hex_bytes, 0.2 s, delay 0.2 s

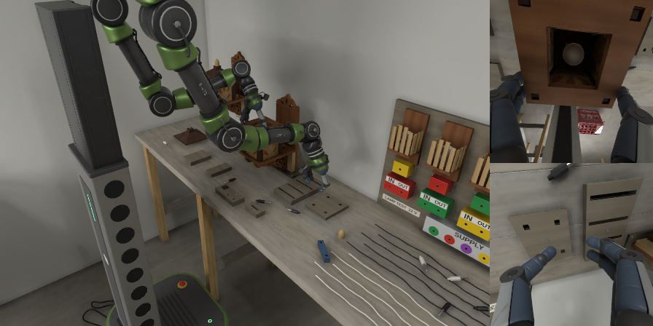R 260 807 1232, 3 97 26, -58 -19 79, 45, tips 0 -32 145, 12 31 146, -12 31 147. L 24 642 1425, 3 100 -1, 59 -2 -81, 126, tips 0 77 144, 12 -71 145, -12 -71 145. Base. Camera 1711, -1 50 87, 100 3 0

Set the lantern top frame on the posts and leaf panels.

8058037FA800800800A448008008008008008008008008007FA8028017F37ED800132800800800800800800800800800800800800
